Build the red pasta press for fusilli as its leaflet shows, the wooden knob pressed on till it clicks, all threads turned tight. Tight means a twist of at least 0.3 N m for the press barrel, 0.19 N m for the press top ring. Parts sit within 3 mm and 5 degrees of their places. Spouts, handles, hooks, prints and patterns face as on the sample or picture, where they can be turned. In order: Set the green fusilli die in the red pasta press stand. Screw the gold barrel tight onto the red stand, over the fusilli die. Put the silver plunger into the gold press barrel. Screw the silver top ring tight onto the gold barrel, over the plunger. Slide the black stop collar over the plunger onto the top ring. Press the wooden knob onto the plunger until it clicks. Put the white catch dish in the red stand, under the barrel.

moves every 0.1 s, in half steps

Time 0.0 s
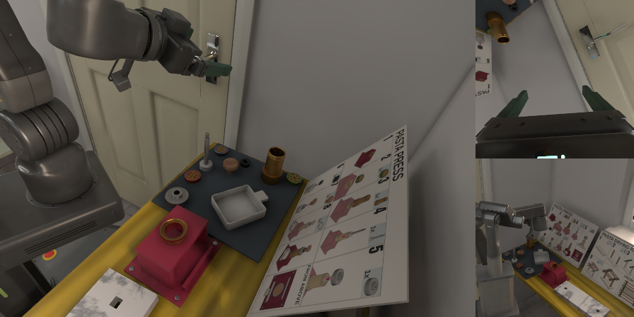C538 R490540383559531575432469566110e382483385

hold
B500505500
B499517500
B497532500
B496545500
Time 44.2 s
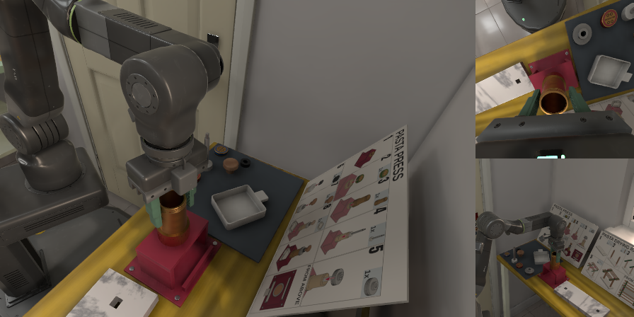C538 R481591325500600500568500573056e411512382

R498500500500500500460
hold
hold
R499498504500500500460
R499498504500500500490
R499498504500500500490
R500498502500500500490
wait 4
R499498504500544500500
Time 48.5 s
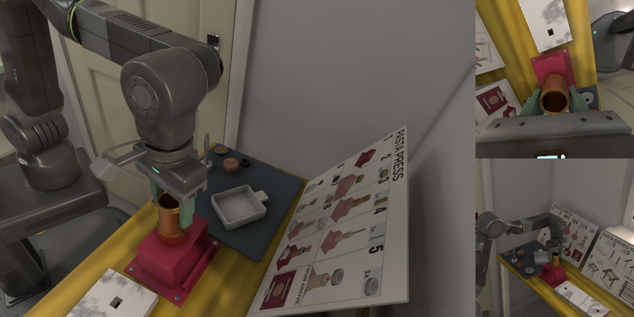C538 R481592325500600500423500563061e411512382

hold
hold
R500498500
R500490500498496498500
R500480500499488496500
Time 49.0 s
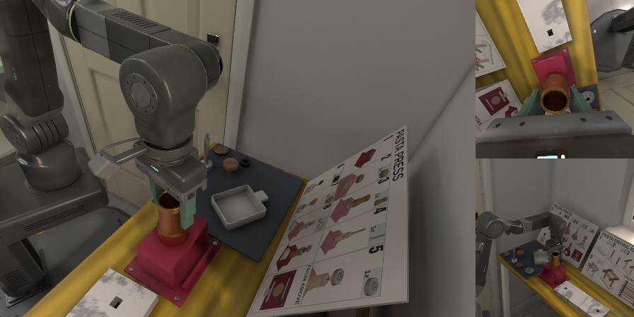C538 R481591324501600500422501563061e411512382

R500462502497478494500
R500448500493470491474
R501440504491466491500
R500442512491466491500
R501454526491466491500
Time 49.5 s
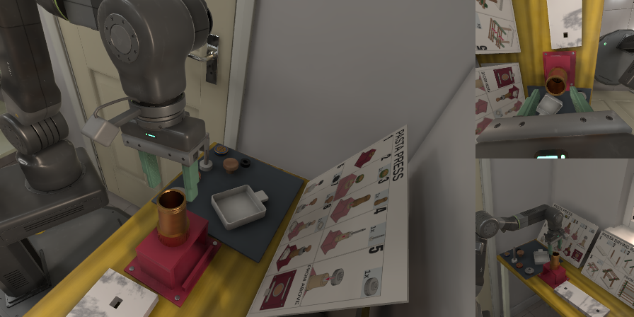C538 R482577326510599495408511538057e405509386

R499468536491464491500
R501480542493464493500
R500488546493464493500
R500494548491464493500
R498496548491464493500
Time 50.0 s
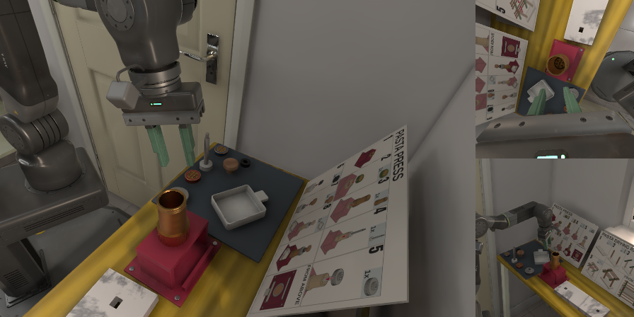C538 R482573338519598492402520504035e395505394

R498498548491464493500
R500500548491464493500
R500502548491466493500
R500504546491466493500
R498506546489464495500
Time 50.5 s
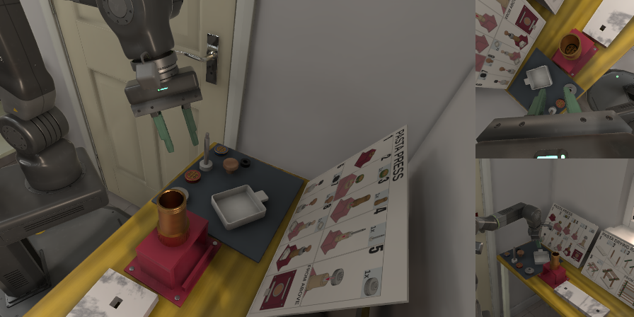C538 R482574350529595491408525469035e386503400

R498506546489464495500
R500506548489464493500
R500508546489466493500
R498508546489466493500
R498508546489464493500
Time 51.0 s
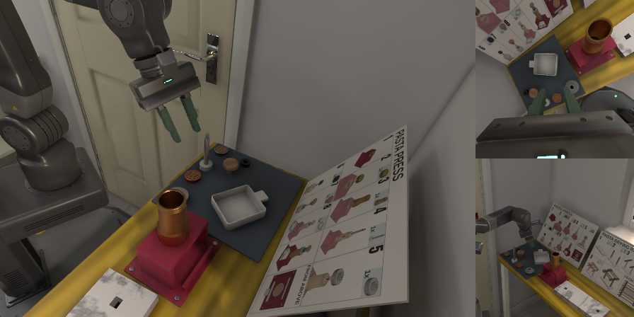C538 R482576363538592491425525438035e378502403

R500510546489464493500
R500512546489466493500
R500512546489466493500
R500512544487466492500
R500514544487466492500
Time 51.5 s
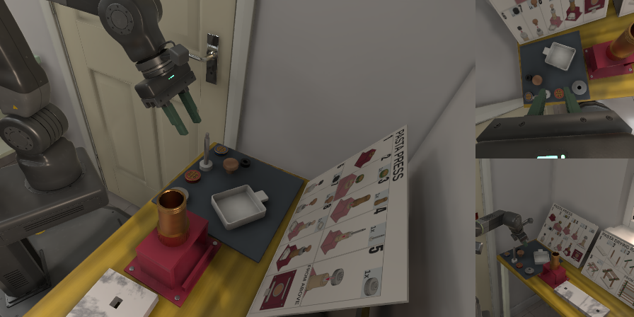C538 R482580375546588494451520415035e371502405

R498516544487466490500
R498516544487466490500
R500516544487466490500
R500518544487466492500
R499522542485468490500
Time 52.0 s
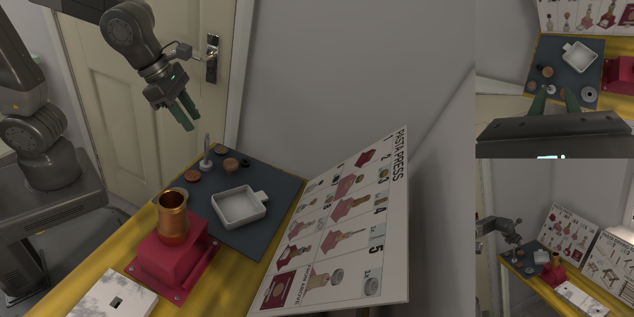C538 R482585387555584500482511402035e366502405

R499526540485468490500
R499528536485470490500
R503528527489476493500
R504526515493484493500
R509522505497492496500
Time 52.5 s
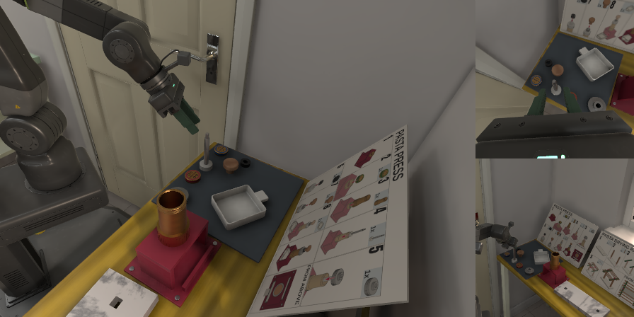C538 R483592394561579503504501400035e366502404

R512518504
R508512501
hold
hold
hold
R508510501498500500500
